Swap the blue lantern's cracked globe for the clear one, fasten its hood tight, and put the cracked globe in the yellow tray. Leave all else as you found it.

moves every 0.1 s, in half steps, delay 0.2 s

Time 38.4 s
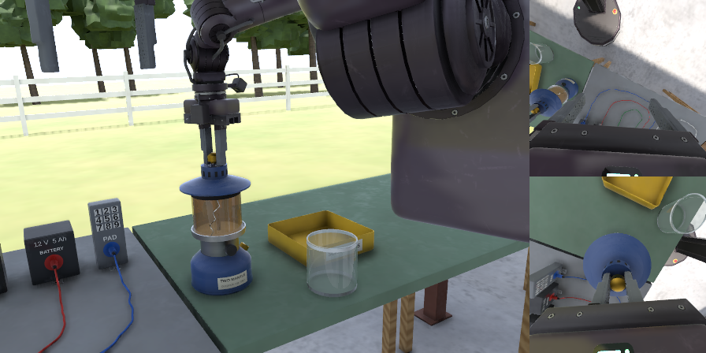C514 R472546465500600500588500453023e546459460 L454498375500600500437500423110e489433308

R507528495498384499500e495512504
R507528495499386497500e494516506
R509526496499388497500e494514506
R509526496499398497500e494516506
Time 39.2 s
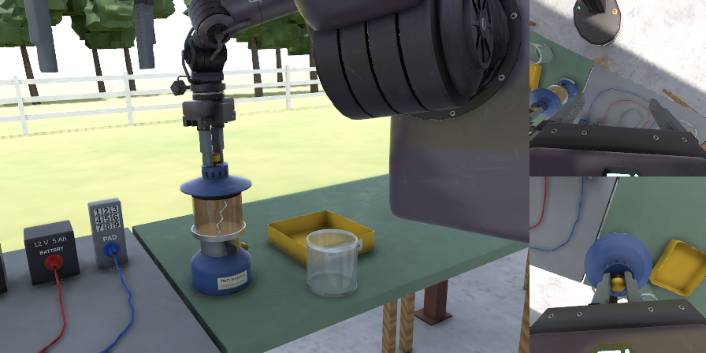C514 R471546465500600500547500588023e546459460 L453498375500600500437500422110e489433308

R513516498499496497500
hold
hold
R510516499499498497511
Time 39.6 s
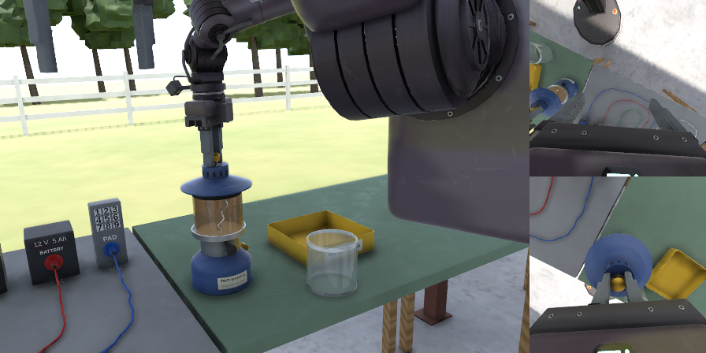C514 R471546465499600500540500592023e547458460 L453498375500600500437500422110e489433308

hold
hold
hold
hold
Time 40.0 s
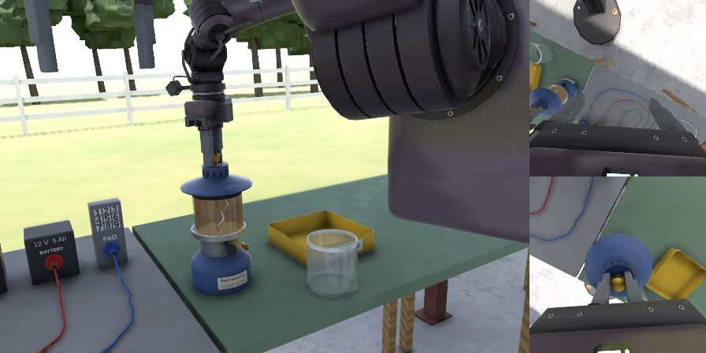C514 R471546465500600500540500592023e547458460 L453498375500600500437500423110e489433308

hold
R509514496
R509506496
R509498496
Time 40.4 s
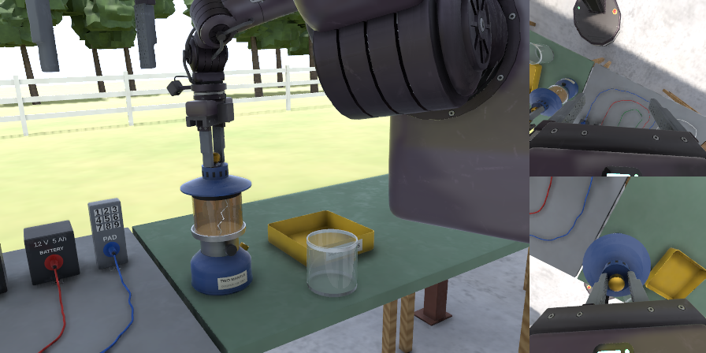C514 R472546465500600500540500592034e547458460 L454498375500600500437500423110e489433308

R509490496
R506482497500506500500
R504486500502542501500
R502494501502582501500
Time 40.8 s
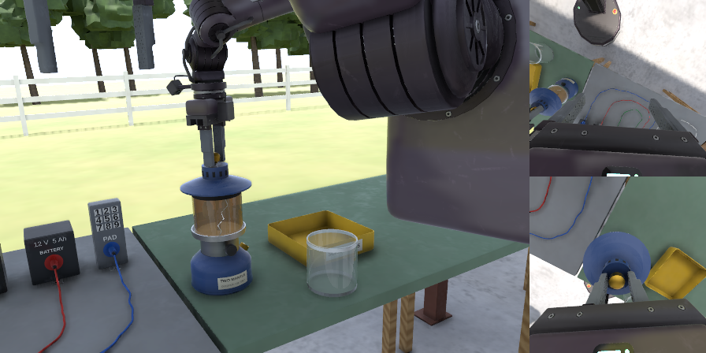C514 R472545465501600500540500591034e547458460 L453498375500600500437500423110e489433308

R502500501500602500500
R503500502500598500500e492514502
R504500500500562500500
R505498498
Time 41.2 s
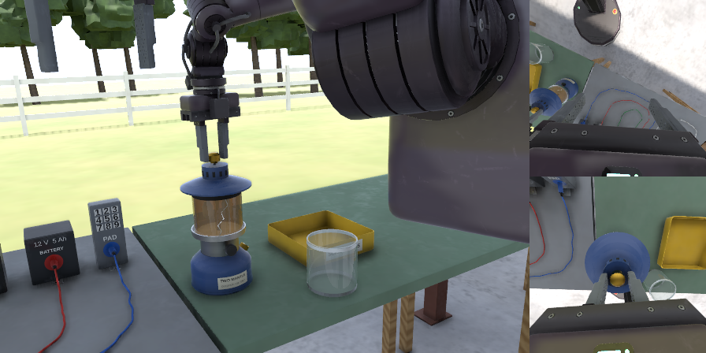C514 R472544465500600500580500560034e547461462 L453498375500600500437500423110e489433308

hold
hold
R502502501
R499504502
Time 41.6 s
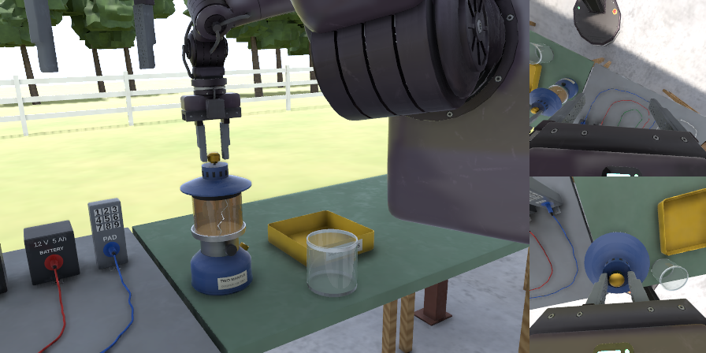C514 R472544465500600500593500536034e547461462 L453498375500600500437500423110e489433307

hold
hold
R504498500500500500478
hold
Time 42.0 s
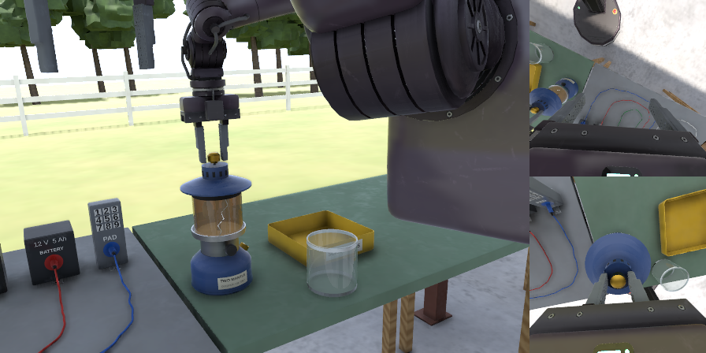C514 R472545465500600500593500536034e546461462 L453498375500600500437500423110e489433308

hold
hold
hold
hold
R505500498500494500500
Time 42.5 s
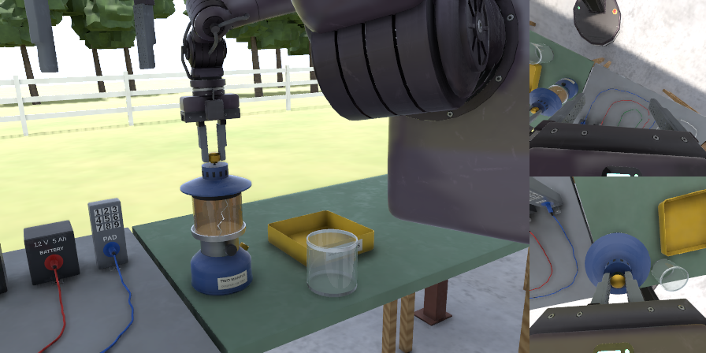C514 R472545465500600500593500536024e546461461 L453498375500600500437500423110e489433308

R505500498500456500500
R504500500500416500500e496480482
R504500500500398500500
R505500498500402500500e496490486
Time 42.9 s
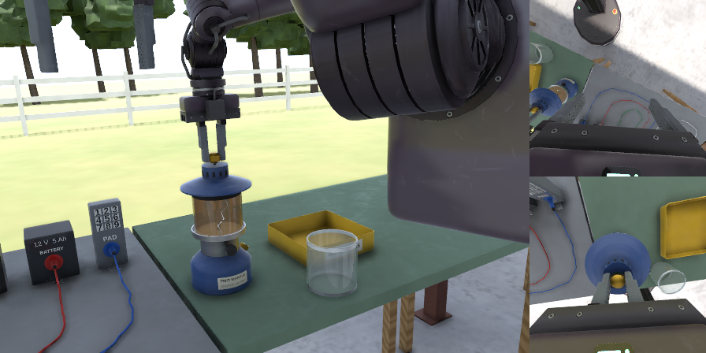C514 R472544465500600500587500549023e546460461 L453498375500600500437500423110e489433308

R504494500498440499500
R504490500498480499500
R504490500
hold
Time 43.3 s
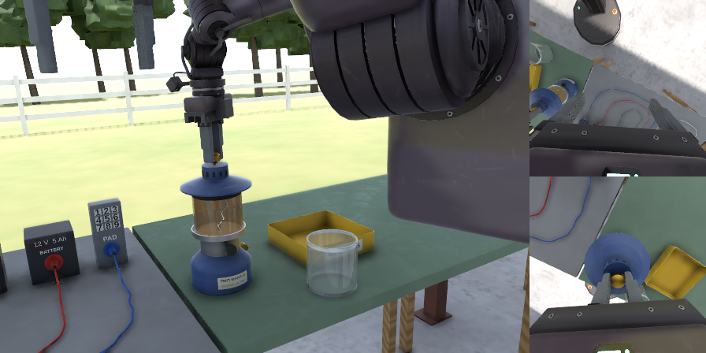C514 R472544465501600500540500591023e547457458 L453499375500600500437500423110e489433307

hold
hold
R504490500
R504482500
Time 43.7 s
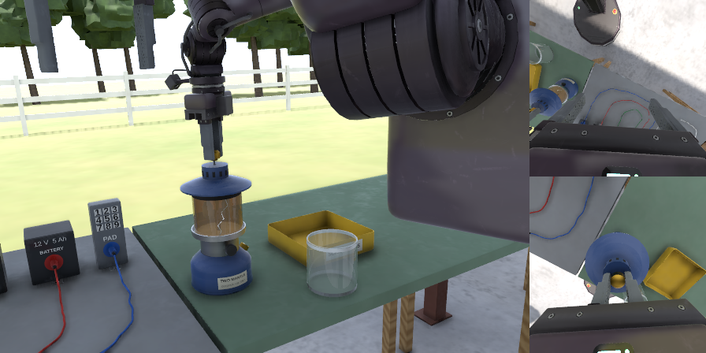C514 R472543465501600500540500592023e547456458 L453498375500600500437500423110e489433307

R504480500
R508482502
R517480507500506500500
R527478513500514500500
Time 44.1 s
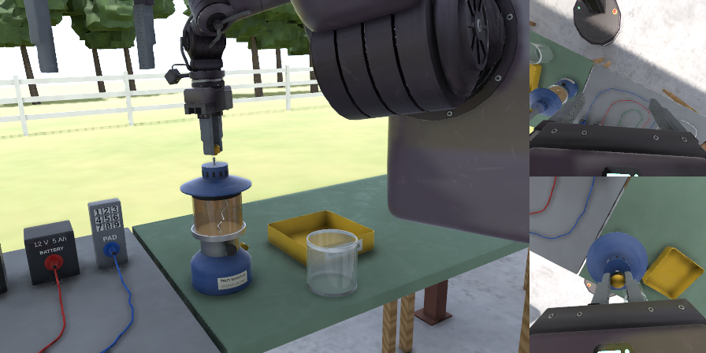C514 R472540465501600500540500592023e547455457 L453498375500600500437500423110e489433307

R541480521500522500500
R556484527500528500500
R563490531500532500500
R566492534500536500500
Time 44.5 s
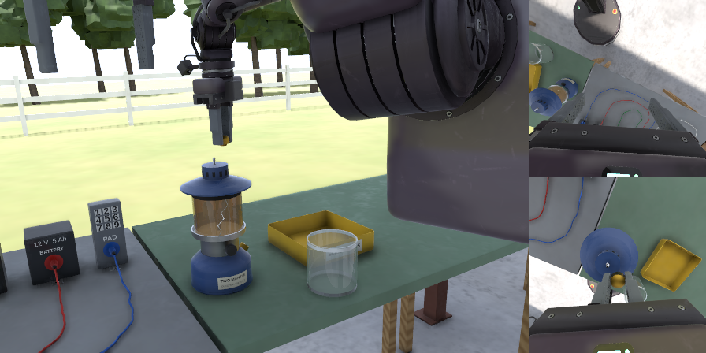C514 R478536468501600500551500586023e552452460 L453498375500600500437500423110e489433308

R567494533500536500500
R568496531500536500500
R567504528500536500500
R568518522500536500500
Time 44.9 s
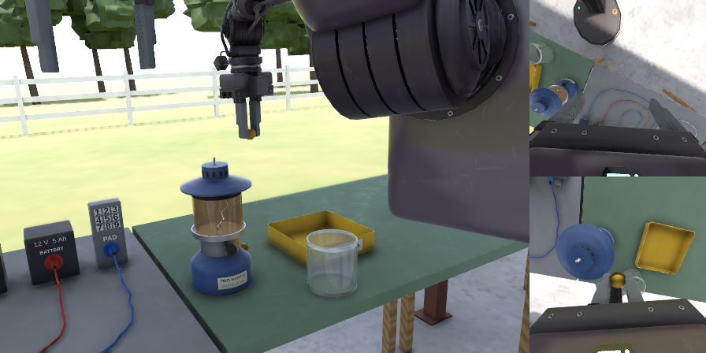C514 R492535476500600500572500570023e565451469 L453498375500600500437500423110e489433307

R568538510501536498500
R567556503501536498500
R568570497500534500500
R568576492500534500500
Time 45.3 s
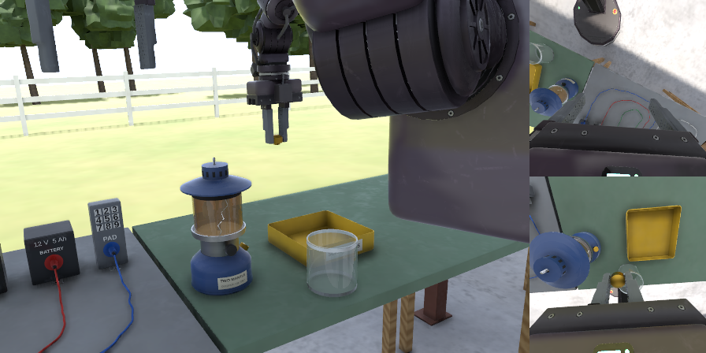C514 R506541480501600500588499547023e578454477 L454498375500600500437500423110e489433308

R569578491500536500500e545538525
R569578491500536500500
R568578490500534500500
R568578490500534500500
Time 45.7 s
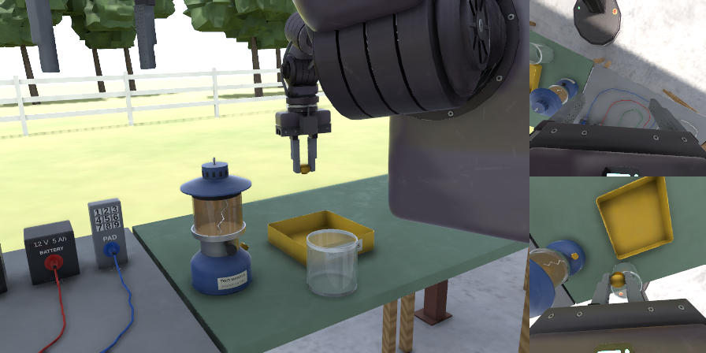C514 R521558478501600500598500522023e590463484 L454498375500600500437500423110e489433308

R567578491500536500500e547560519
R567578491500536500500e552572518
R568580492500534500500e553574511
R569578491500534500500e555568503
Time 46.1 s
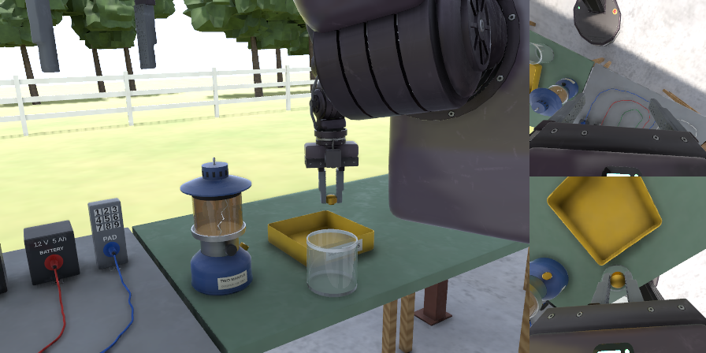C514 R536576477500600499600499495023e600475488 L454498375500600500437500423110e489433308

R568578490500534500500e557560497
R563576489500534500500e552558493
R555570492502530501500e544550488
R545560493502524501500
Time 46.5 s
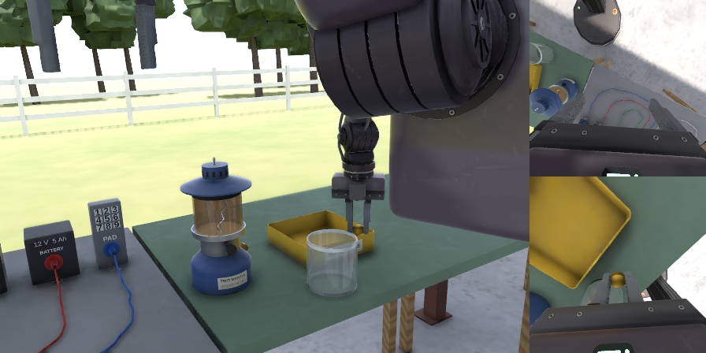C514 R550594475500600499595499469023e613490489 L454498376500600500437500423110e489433308

R530550496500516500500
R515540497500508500500
R506530497
R502522497e495514502
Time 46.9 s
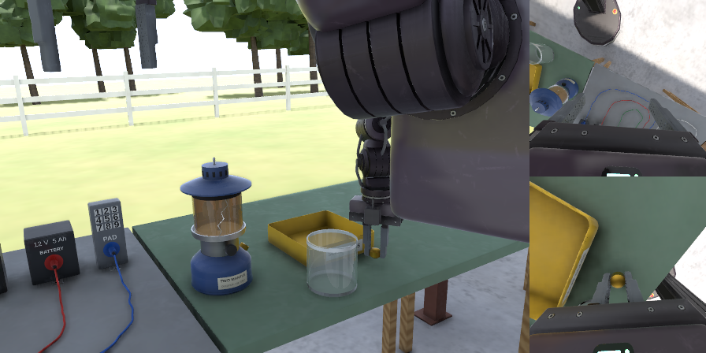C514 R559606474500600499589499454023e620498487 L454498376500600500437500423110e489433308

R499514497
R502508497
hold
hold
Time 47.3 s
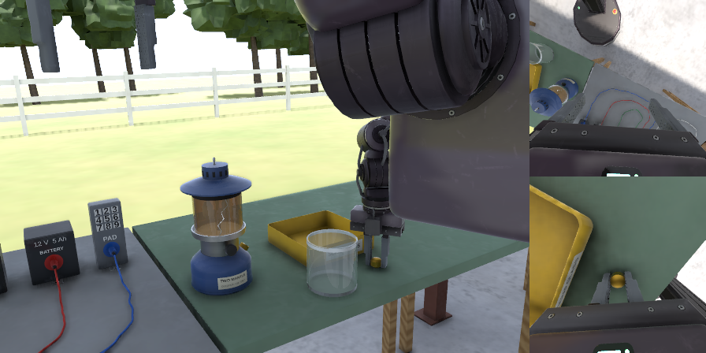C514 R559611474500600499589500454024e619500488 L454498376500600500437500423110e489433308

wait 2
L500498496
L498496492502498501500
L493494487504496500500
L490492481506494501500
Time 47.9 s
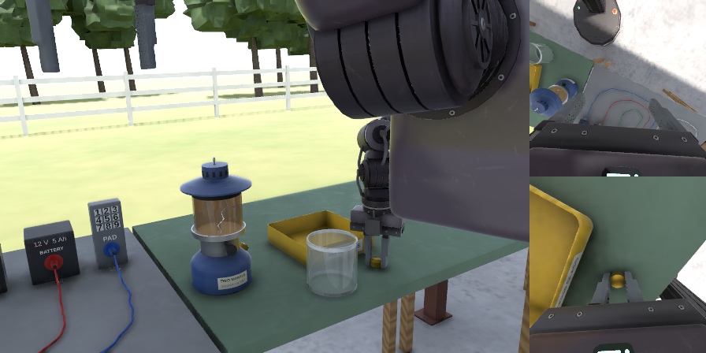C514 R559611474500600499589500454023e619500488 L453498375500600500437500423110e489433308

L484490475509492500500
L480488470511490501500e506510469
L478488465513488501500e512512463
L479490461513488501500e508518457
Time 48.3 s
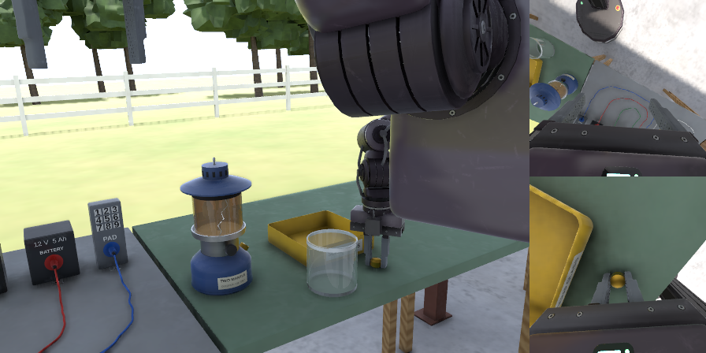C514 R559611474500600499589500454023e619500488 L451497372499600505440503420110e489435303

L478492458516486500500e506524453
L477494455519486499500e506530448
L477498455520486497500e502538446
L479502456520488497500e500544447
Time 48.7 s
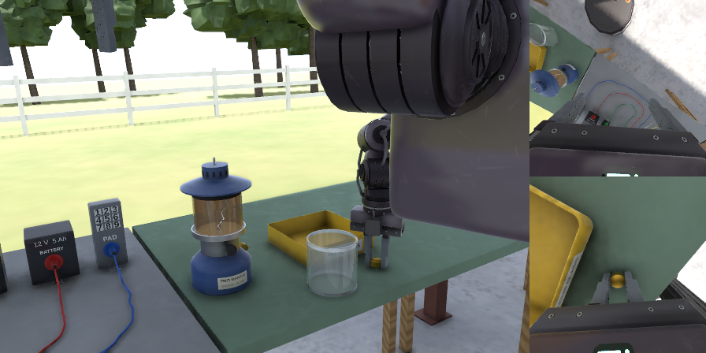C514 R559611474500600499589500454023e619500488 L446495364498599516448513415110e491439293

L480508459523488497500e501552445
L484514463524490495500e500558447
L486520472524492493500e492564452
L489524482525494491500e487570458
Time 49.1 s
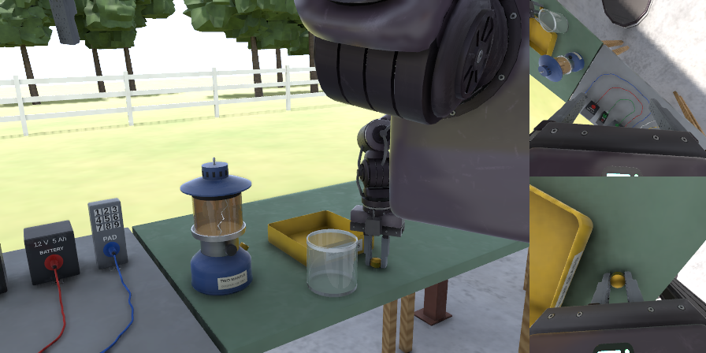C514 R559611474500600500589500454023e619500488 L441495355498595532457528414110e492450280

L491530495525498491500e483576465
L495534509525500491500e478578474
L501534523524504490500e470580483
L506532538524510490500e463580496
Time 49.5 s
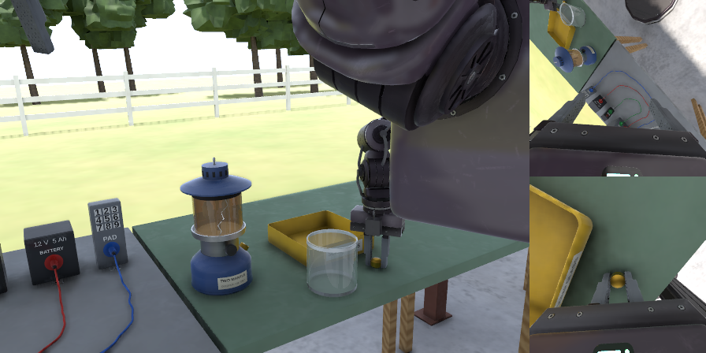C514 R559611474500600500589500454023e619500488 L438501351503587550463547420110e490466270

L512532552523514492500e457580508
L517528567520516493500e451574518
L520524582518518492500e444566535
L521524599517518494500e436568549
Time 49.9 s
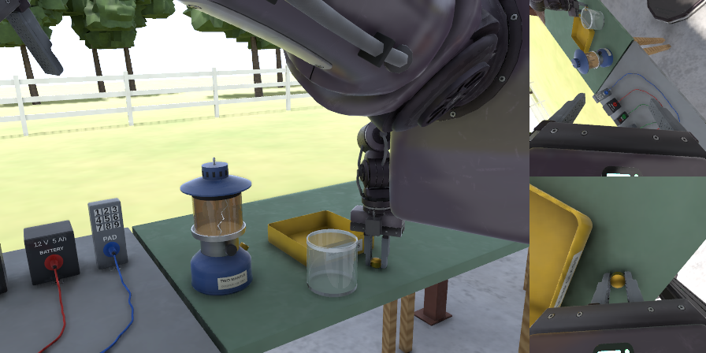C514 R559611474500600499589500454023e619500488 L438508359512576564462564433110e482483268

L520524612514518496500e429564566
L524518621510518499500e432540577
L533514629506520501500e431524590
L542512629502520505500e439510597
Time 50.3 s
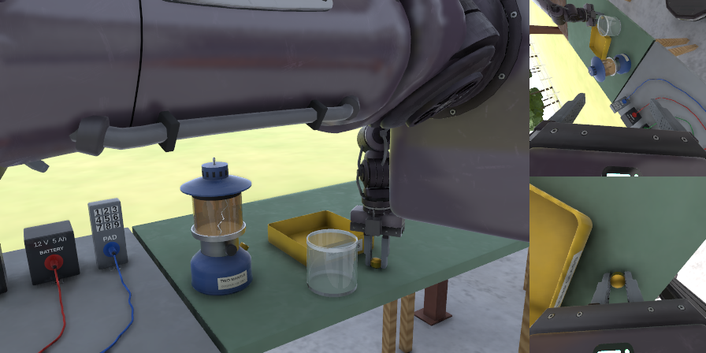C514 R559611474500600499589499454023e619500488 L441514380525566571458573447110e469497278

L551510622500518509500e446498596
L556506616498518512500e457484597
L560506609496516516500e466474598
L562506601494516519500e472466599
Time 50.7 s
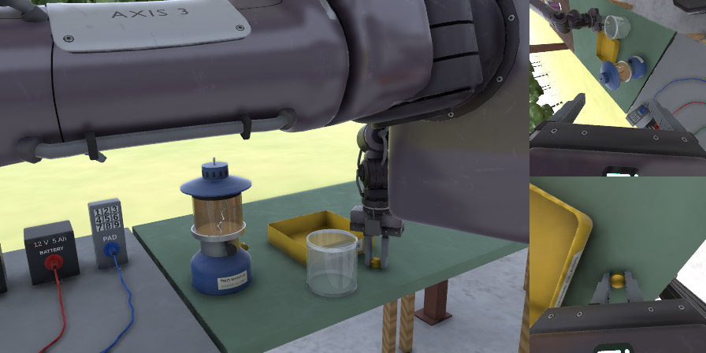C514 R559611474500600499589500454023e620501488 L450517408534566567448573455110e456500299

L561508591492514523500e482458598
L557510582491512525500e492446592
L552512570492512527500e501444585
L545514559492510530500e510442581
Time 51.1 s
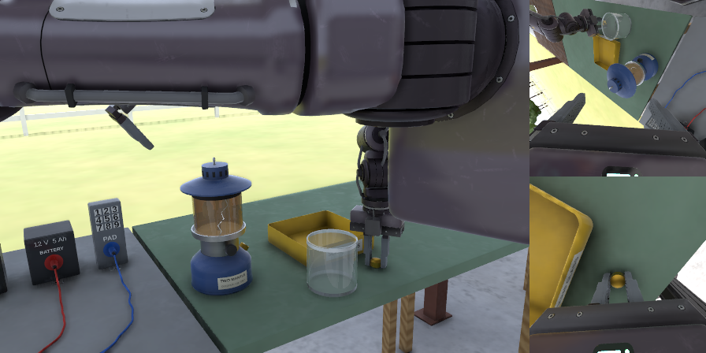C514 R559611474500600499589500454023e620501488 L461519428533573560435564459110e450492320

L537512553492508530500e515444575
L530512544492506530500e521444569
L522512538494506531500e526446560
L514510533495504529500e528450552
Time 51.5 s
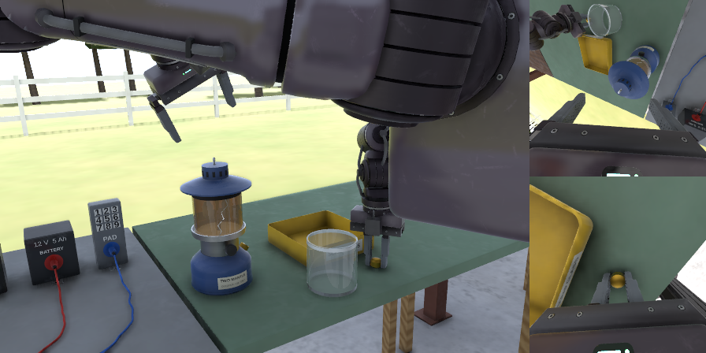C514 R559611474500600499589500454023e620500488 L472522445519584551418542462110e451480337

L509508525496502528500e529454546
L503504520497502526500e529458542
L498502515496502523500e528466536
L497502514497500521500e526470531
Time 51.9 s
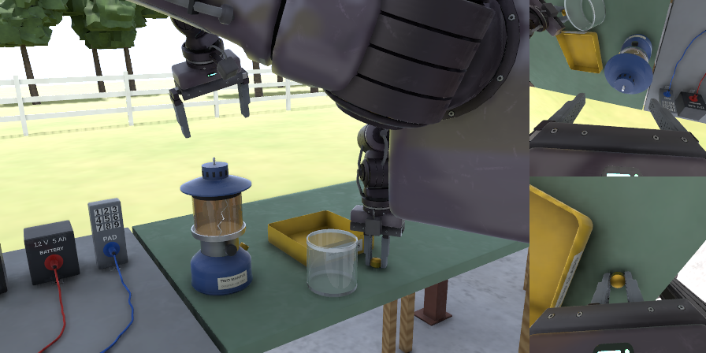C514 R559611474500600499589500454023e620500488 L476525453504588547410524463110e457468349

L496500511499500518500e523476524
L496498507499500513500e518482517
L496498503499500511500e513488514
L497498501501500507500
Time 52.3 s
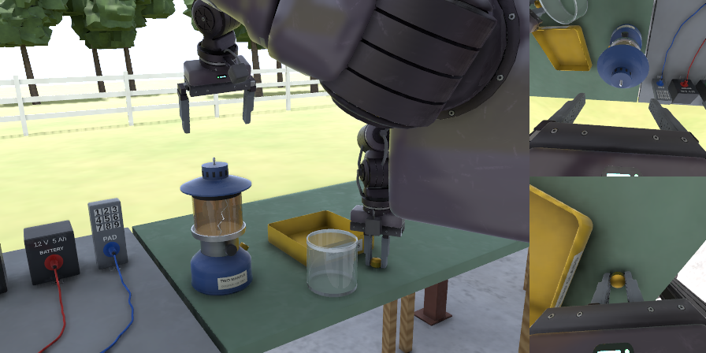C514 R559611474500600499589500454023e620500488 L475526457488589545407507463110e463461355

hold
hold
hold
hold
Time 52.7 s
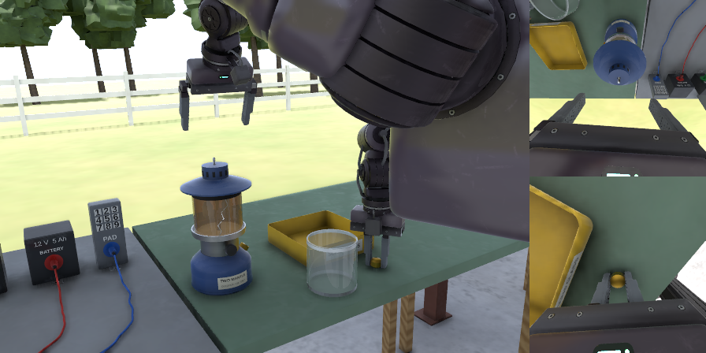C514 R559611474500600499589500454023e620500488 L474526458482588545407500463110e465459357

hold
hold
L502498497
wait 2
L500506496500500500468
L499514497
L497530501
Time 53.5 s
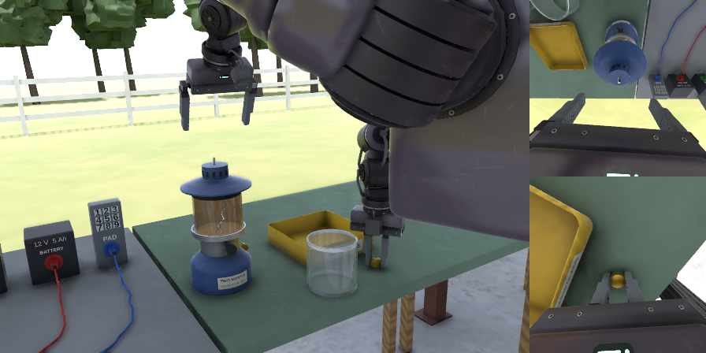C514 R559611474500600499589500454023e620500488 L475526458483588545407500463110e465459357

L498542503
L497552505e496520516
L496556507
L496552507
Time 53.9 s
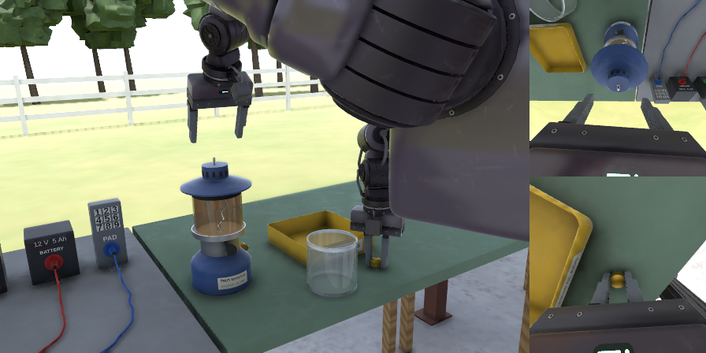C514 R559611474500600499589500454023e620500488 L474532459483588544407500463082e463462358

L493544508
L494536510
L497530510
L495524509
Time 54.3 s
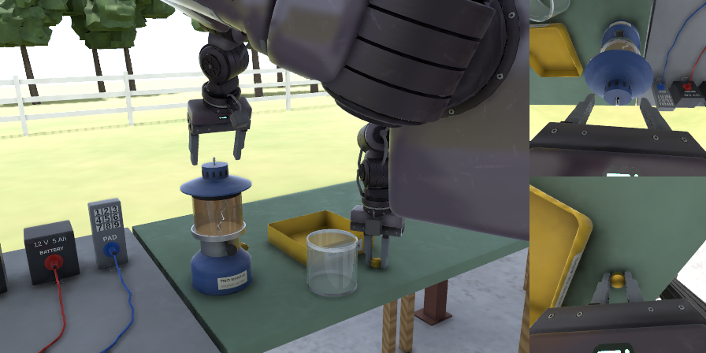C514 R559611474500600499589500454023e619500488 L473544462483588545407500463078e462467361

L495520509
L498514503
L499508502
hold
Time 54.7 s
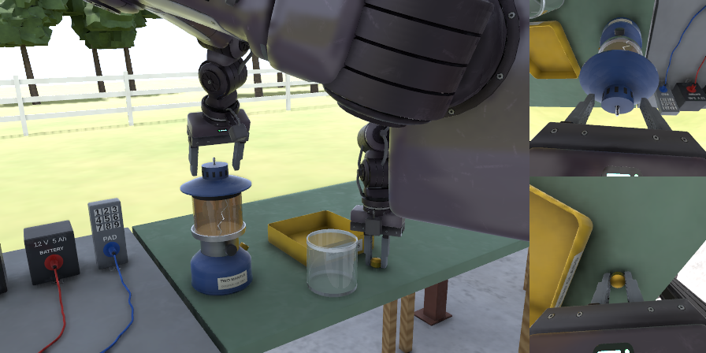C514 R559611474500600499589500454023e619500488 L472550465483588544407500463078e462471364

hold
R501500498500500500521 L502498497500500500468
hold
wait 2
R499500497
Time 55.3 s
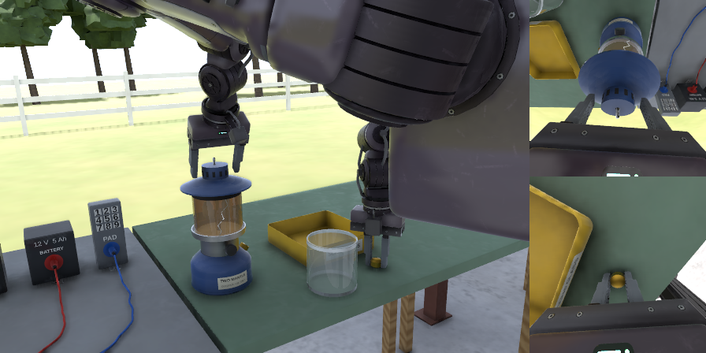C514 R559611474500600499589500454023e620500488 L472551465483588544407500463078e462472365

hold
R499496497 L500498496
R501488498 L500494496
R499476497 L500488496
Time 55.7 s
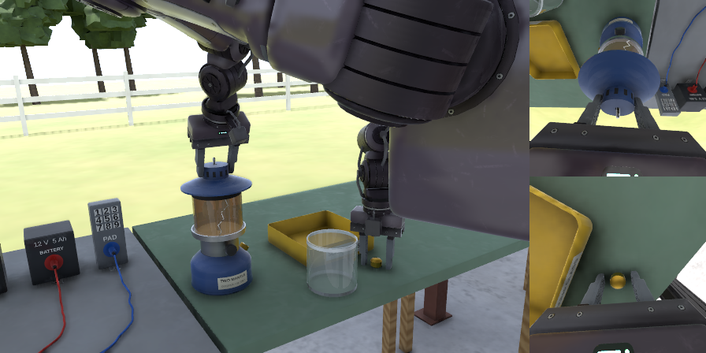C514 R559612474500600499589500454044e619500488 L472551465483588544407500463053e462472365

R496460495499504502500 L500472496e507484499
R488446493496508503540 L500458496500500500504e510476499
R476438489494514503540 L500440496
R464434487491520504540 L499428490
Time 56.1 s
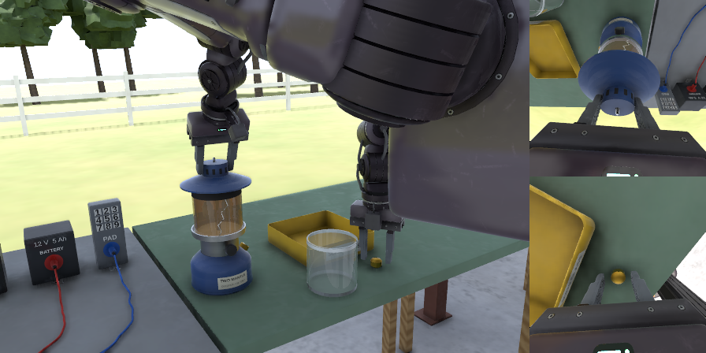C514 R559607474499600499588500452044e622499487 L471549465483588544407500463053e463470364

R453436485489526508540 L491430475502498501500
R445438483488530509540 L484442459502496501500
R442438481487532511533 L476462436500494500500e486482447
R442440481487532511500 L471480417500494500500e481488432
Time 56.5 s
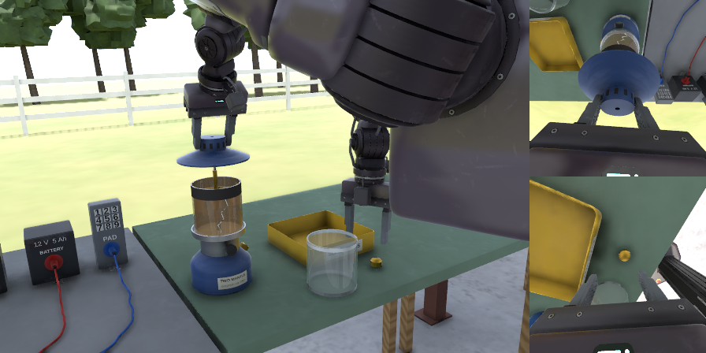C514 R551593472495600493580500440077e622497487 L471535463482588544407500463053e464464360

R444442482489532512500 L467492408500492500500
R443444484489530515500 L464496404500490500500
R442450486489530515500 L465498403500492500500
R442456486489532515500 L466498405500492500500e489510414
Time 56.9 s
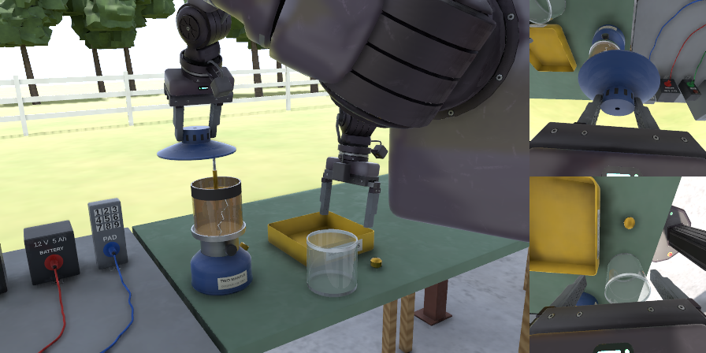C514 R538580469484598486563500422110e621494487 L465529447480588544409500458053e459461345

R442460486491532516500 L468498413498492499500
R442464486493532517500 L475500426498494499500
R443468487496532516500e483488506 L484500447500494500500
R444468489496532516500e480492507 L489498466
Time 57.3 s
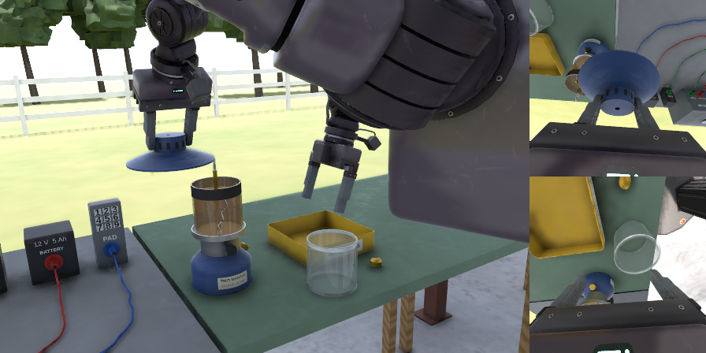C514 R527571466471594484545499411110e619493488 L458529429477588543412500453053e456464325

R443466491495530518500e476494505 L495498484
R444468489496530519500e469496506
R444468489499532518500
R444466489499532518500
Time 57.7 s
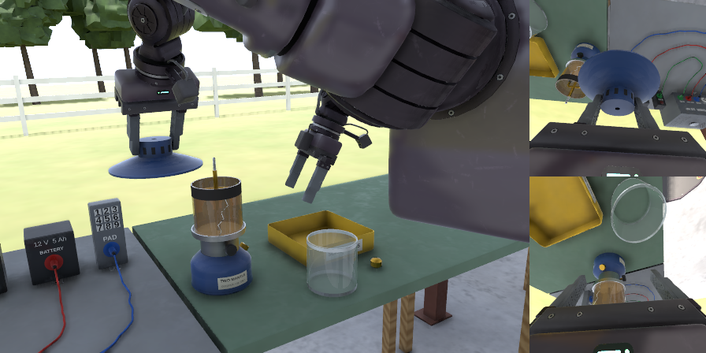C514 R512563464455589490520499402110e615492489 L454529419476588542413500450053e456466318

R444466489499532518500
R443466491502532517500
R445466492502530517500
R448466491504530518500
